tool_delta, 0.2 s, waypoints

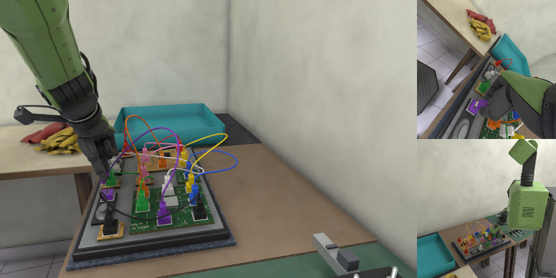R -231 261 551, 19 98 -6, -17 9 98, 7, tips 15 32 124, 15 62 125, 7 45 63, -11 44 56. Base. Camera 359, 0 32 95, 100 1 0

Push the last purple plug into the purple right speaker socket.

R491502513490505501493t501508498i501492498r500499500 B500500500
